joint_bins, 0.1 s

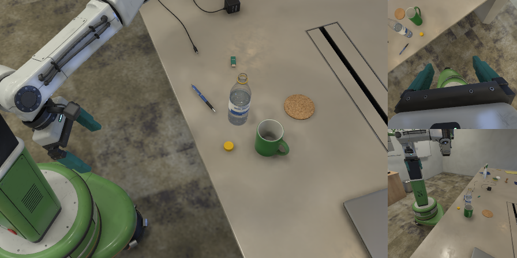R joints 99 111 93 95 -84 -101 59, -35 -353 384, 17 -48 -86, -94 -34 0, 94. Torso joints 441. Camera -385 -777 1233, 48 24 -84, 43 -90 -1

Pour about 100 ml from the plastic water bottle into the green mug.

121 127 129 138 132 129 126 255 128
